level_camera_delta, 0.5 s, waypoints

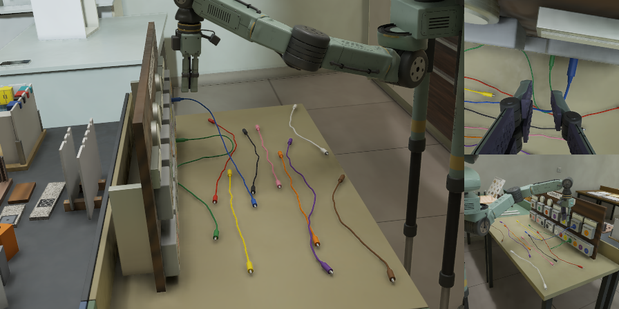R -156 499 1619, -11 99 -2, -24 0 97, 22. Base. Camera 723, -3 41 91, 100 7 0

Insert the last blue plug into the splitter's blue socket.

R562533385500435500500 B500500500
